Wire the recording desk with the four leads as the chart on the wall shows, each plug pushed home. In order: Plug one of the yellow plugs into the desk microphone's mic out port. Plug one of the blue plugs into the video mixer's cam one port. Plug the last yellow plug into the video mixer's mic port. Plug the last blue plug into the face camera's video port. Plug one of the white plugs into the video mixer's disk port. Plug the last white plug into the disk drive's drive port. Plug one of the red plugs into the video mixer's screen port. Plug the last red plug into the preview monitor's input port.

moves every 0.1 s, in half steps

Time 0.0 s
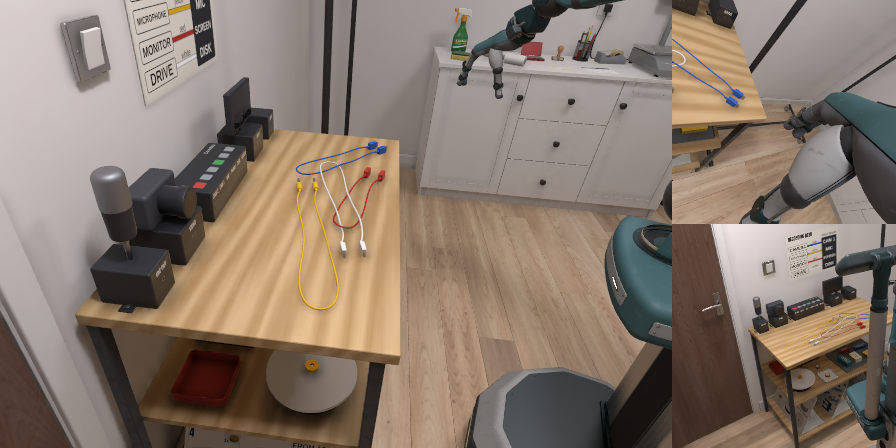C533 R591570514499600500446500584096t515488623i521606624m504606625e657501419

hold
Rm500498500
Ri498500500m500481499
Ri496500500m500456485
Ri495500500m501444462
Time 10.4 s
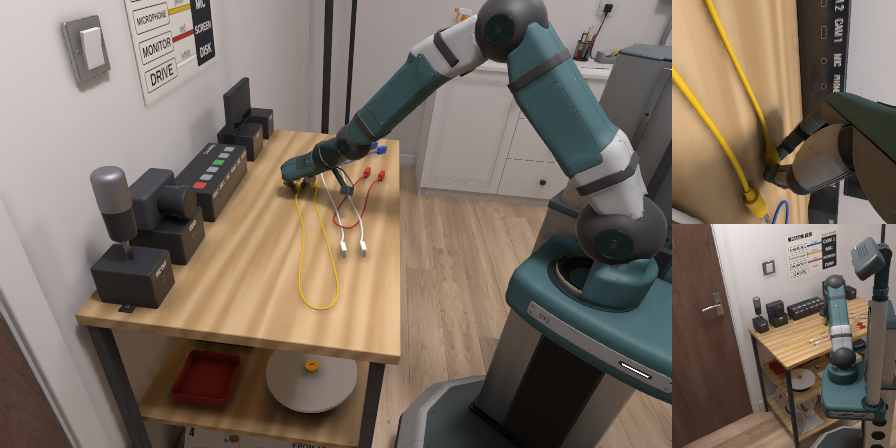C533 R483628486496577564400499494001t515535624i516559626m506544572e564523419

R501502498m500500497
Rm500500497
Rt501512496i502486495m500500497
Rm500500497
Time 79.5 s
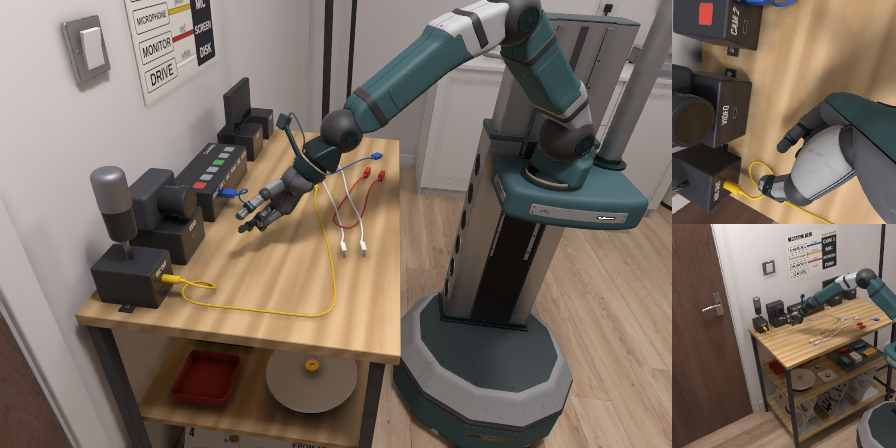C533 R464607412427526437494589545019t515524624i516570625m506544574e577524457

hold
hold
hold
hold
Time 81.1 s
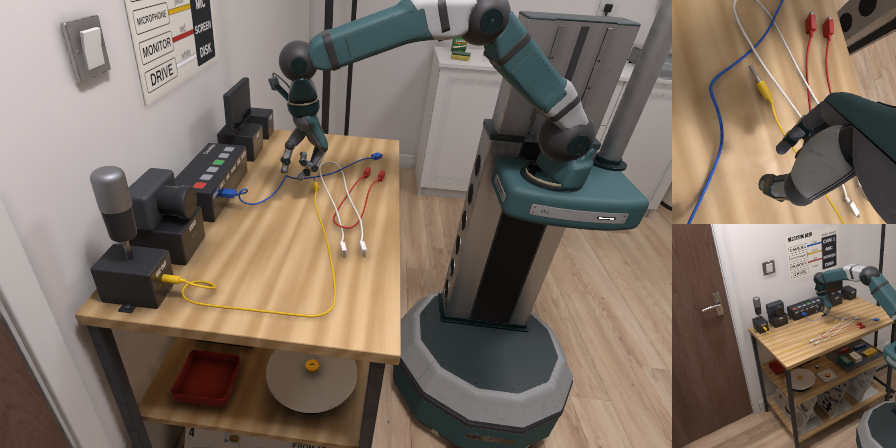C533 R483609470458588477582547531016t515525624i516568625m506543574e570527473

R528504595505530453500
R525504582503526459500
R518504560503520471500
R512502539502514479500
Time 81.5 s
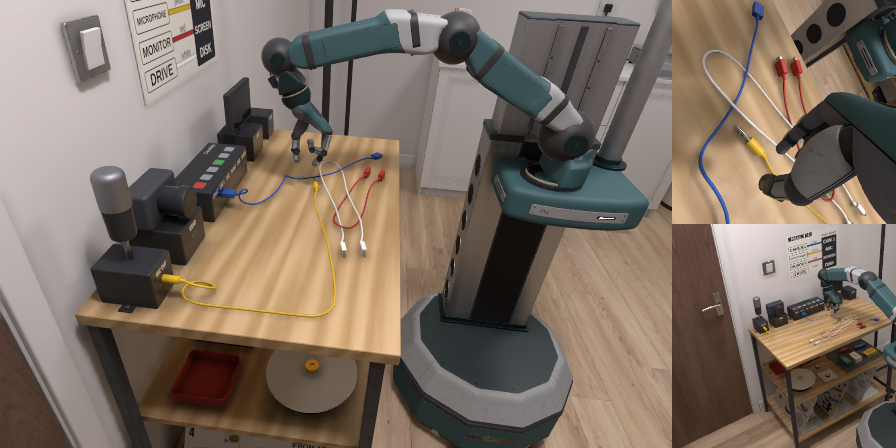C533 R488610486479597485596524517016t515525624i516568625m506543574e562538480

R506502516
R502502504
hold
hold
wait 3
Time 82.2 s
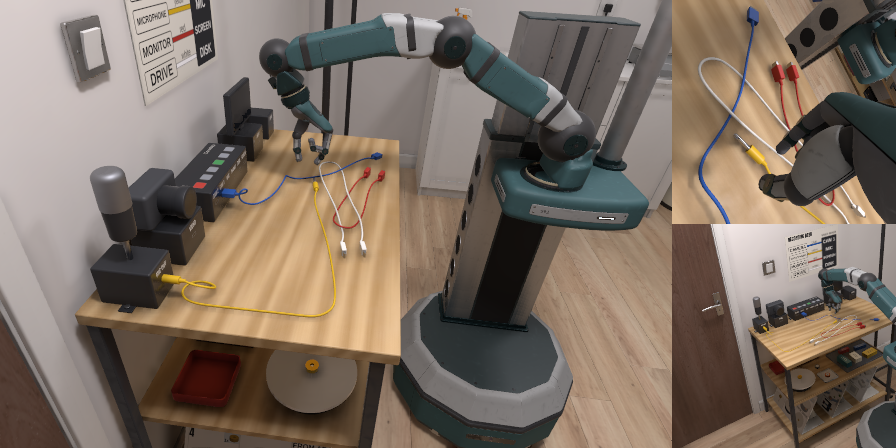C533 R489610487481597485597521515016t515525624i516568625m506543574e560541482

R499500497
hold
hold
hold
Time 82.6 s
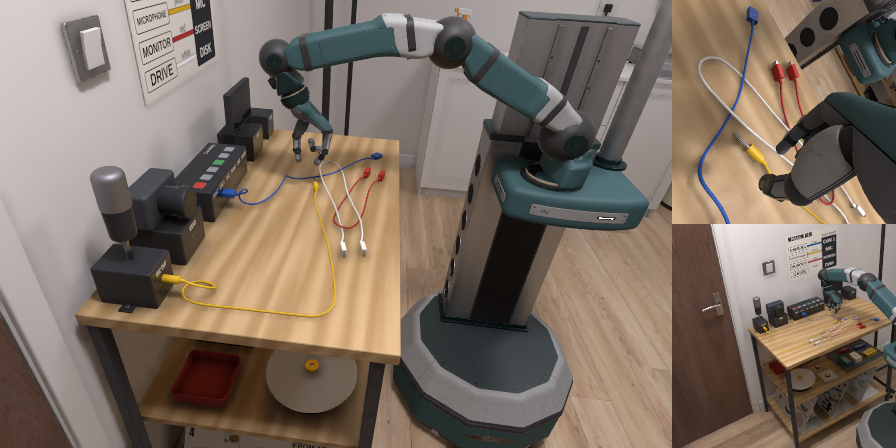C533 R489610487481597485597521515016t515525624i516568625m506543574e560541481

R505516503500500493500
R511534502499502483500t500504499i500496499m500500499
R514550504499502476500t500503500i499498500m500501500
R517556504499500473500t500503500i500497500
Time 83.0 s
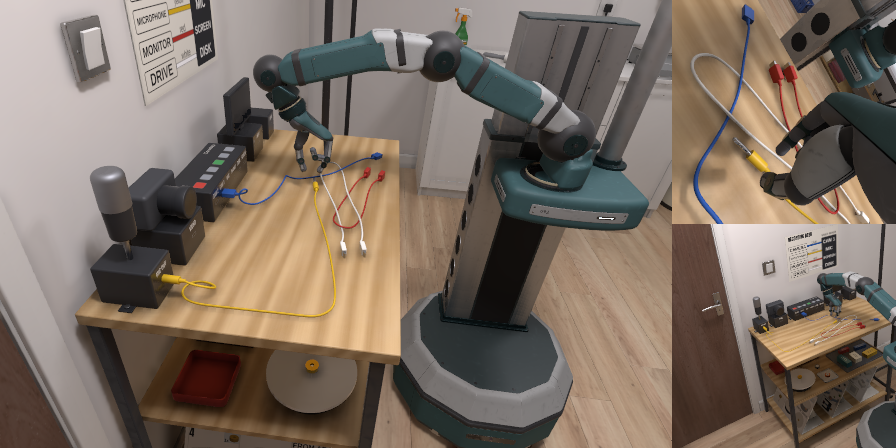C533 R492618487494599485599508514013t515527624i515566625m506543574e556548482

R513552502497500479500t501506499i501494499m500500498
R507544500499500487500t500501500i500499500m500500501
R504536498t500499500i500501500m500500501
R501528498t499497501i499503501
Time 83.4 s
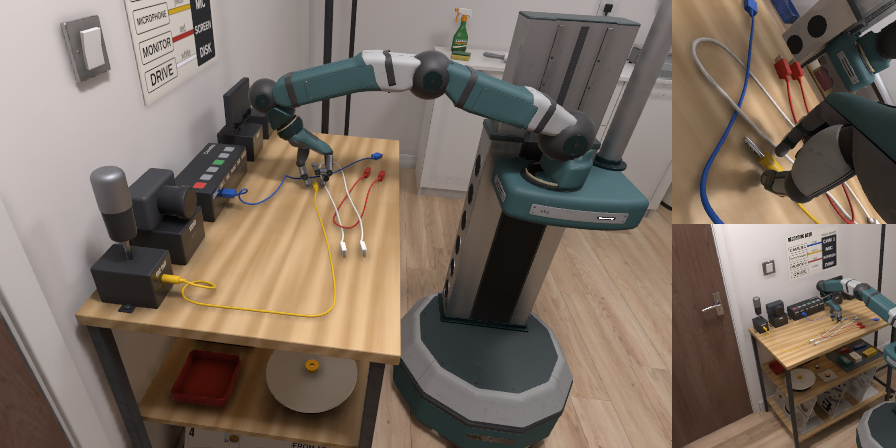C533 R494627487502599484599500514011t515529624i516565625m506544574e552557482

R501516498
hold
Rt500505500i500496500
hold
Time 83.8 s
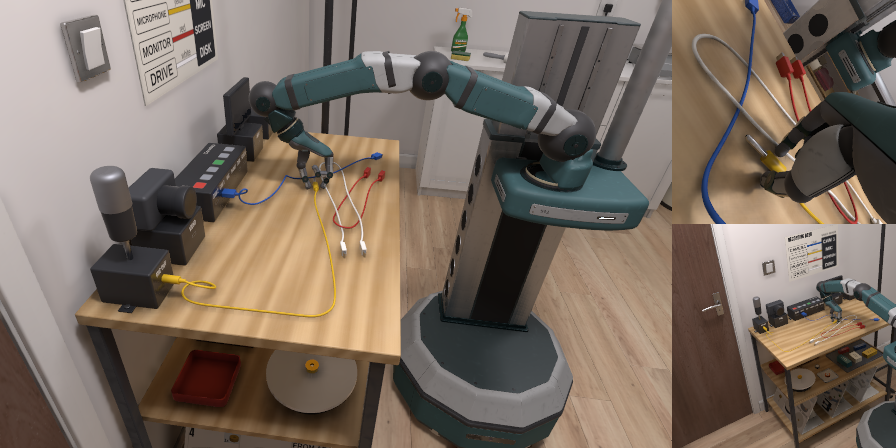C533 R494627487502599485599500514010t515529624i516564625m506544574e552558482

Rt500505500i500496500
Rt500504500i500495500
Rt500504500i500495500
Rt500504500i501494500
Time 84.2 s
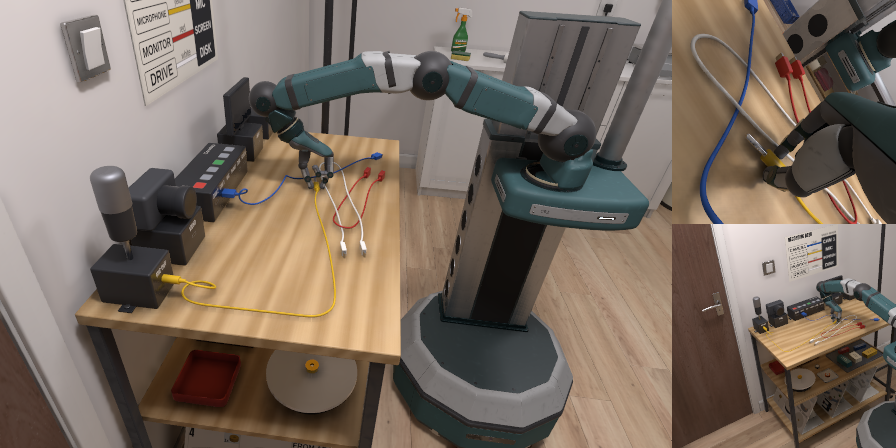C533 R494627487503599485599500514004t515534624i515561626m506544574e552558482

Rt500504500i501493500
Rt500501500i501496499
R497506501t500505498i501492497m500500498
Rt501510496i502488495m500500497
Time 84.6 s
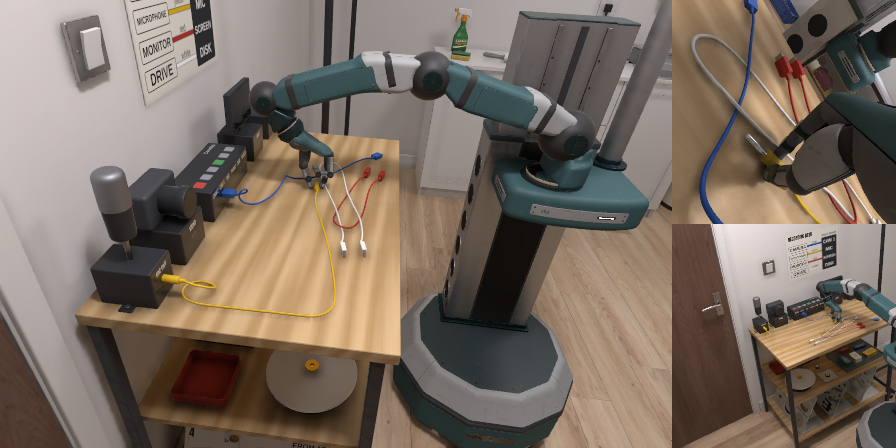C533 R494627487503599485599500514002t515535624i516560626m506544574e552558482

Rt501511496i502487495
Rt501512497i502487496m500500497
Rt501511497m500500497
Rm500500497
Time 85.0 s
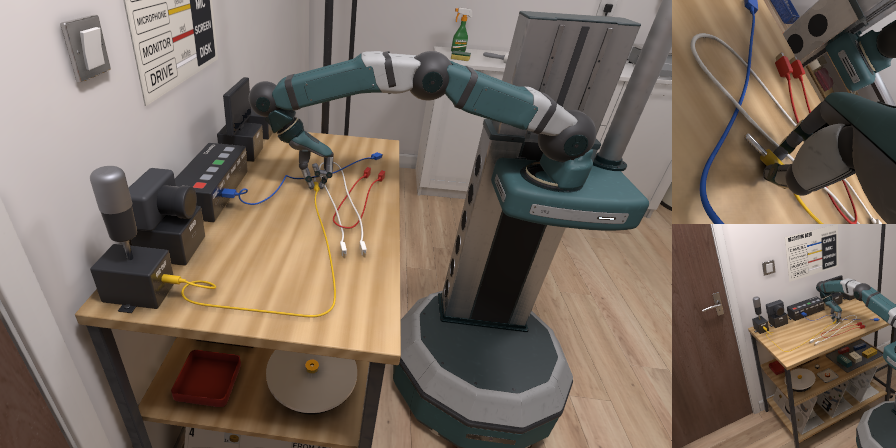C533 R494627487503599485599500515001t515536624i516559626m506544570e552558482

Rt501511496m500500497
hold
R497498501t501512496i502487495m500500497
R497486501i502486495m500500497
R499470502m500500497
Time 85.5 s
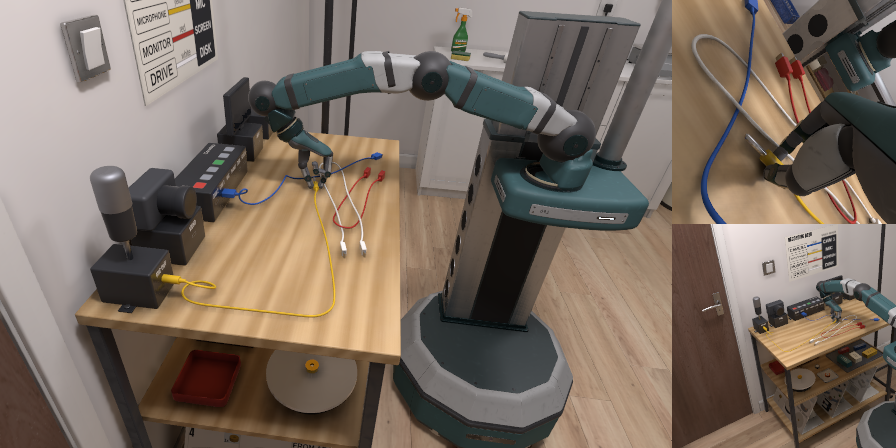C533 R493626487502599485599500515001t515535624i516558626m506544566e552557482

R500460500t501511496i502489496m500500497
R500464500t501507498i501493498
R500472500t501506498i501494498
R500480500
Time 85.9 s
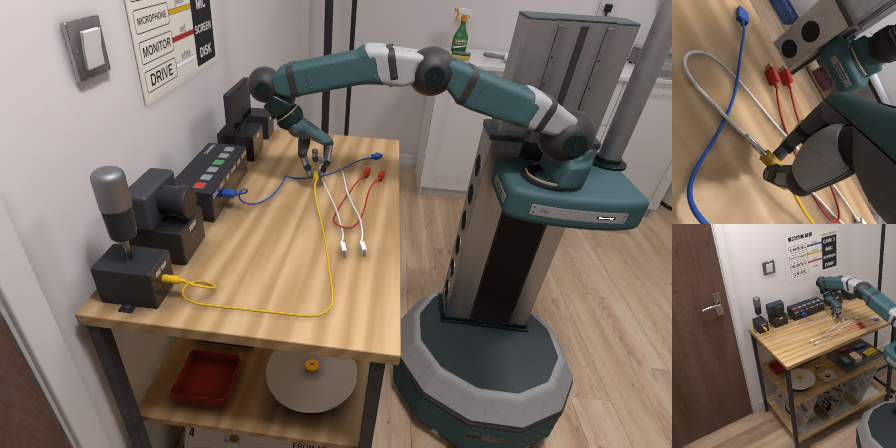C533 R493619487502599485599500514002t515535624i516559626m506544564e553555482

R500490500i501494498m500500501
hold
hold
R500500500494490506500
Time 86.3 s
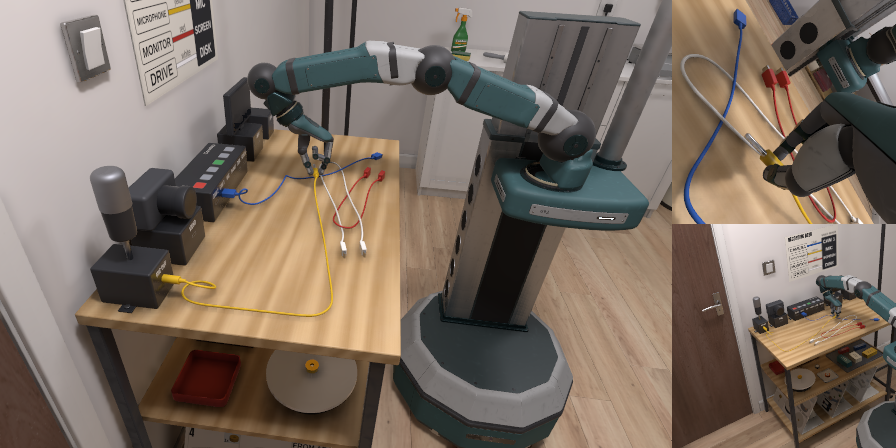C533 R493618487502599485599500515002t516535624i516559626m506544564e553555482

R498502499485480512500
R496500499478468519500i501493498
R491500499472458524500
R491502499472450527500t500508498i501492498
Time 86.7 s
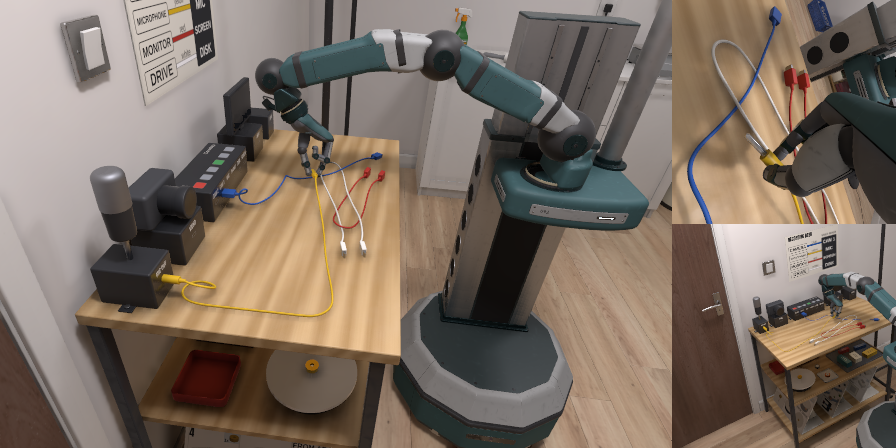C533 R492618487495595469592516535002t516535624i516559626m506544564e557546483

R491502499473448530500t501509497i502491497m500500499
R488502499476446529500t501511497i502489497
R487500498478442529500t501512496i502488496m500501499
R488502497481442528500t501513496i501487496
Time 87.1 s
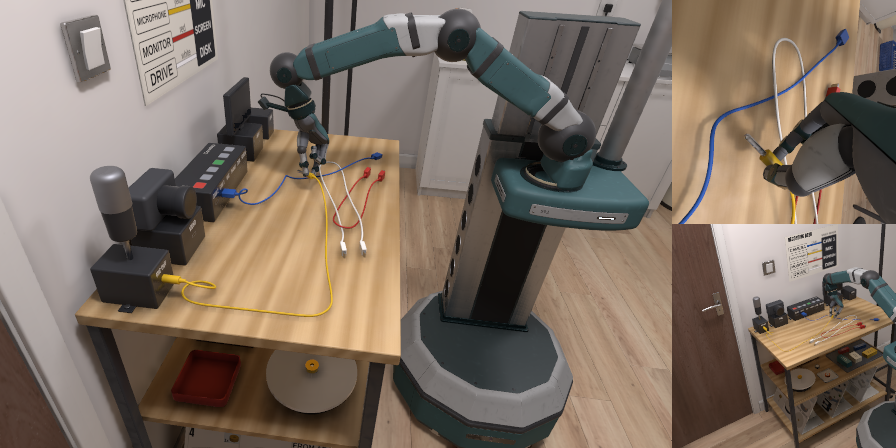C533 R489618486493586449566542562001t516535624i516559626m507545564e563537484

R488502497486440529500i502487495
R486502496487440530500m500500499
R486500496491440528500
R487500494494438527500
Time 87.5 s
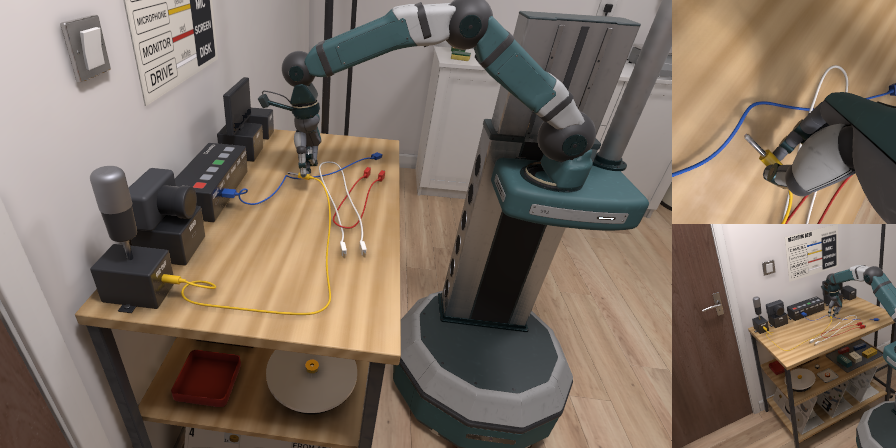C533 R487618485501580440524558578001t516535624i516558626m507545563e567531484

R487500494497438527500
R487500494501438527500
R487500494504438527500
R486500493507438526500
